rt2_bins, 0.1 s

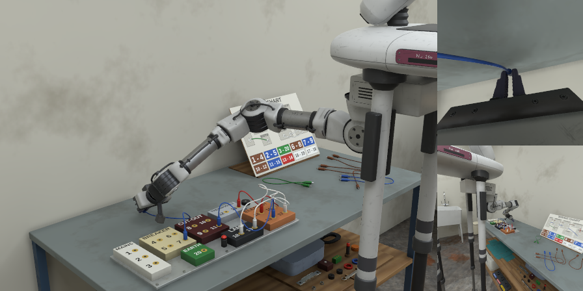R 852 363 35, 76 -10 -64, 13 99 -1, 10. Base. Camera -550 1295 772, 70 -64 -30, -68 -73 -2

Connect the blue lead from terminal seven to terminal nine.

0 117 126 135 131 145 125 255 128 128 128
